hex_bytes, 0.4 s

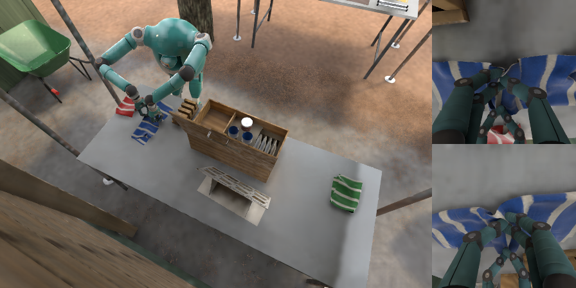R -559 1345 1018, 19 97 -14, 55 1 84, 0, tips 0 -2 145, 12 9 146, -12 2 146. L -476 1339 963, -7 100 4, -55 0 -83, 0, tips 0 1 143, 12 -11 144, -12 0 146. Base. Camera 1382, -3 87 49, 100 3 0

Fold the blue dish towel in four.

800800800800800800FFF8008008008008008008008008007FD8007F5800800800D0D8009A88648006DA83980065F84C800800800
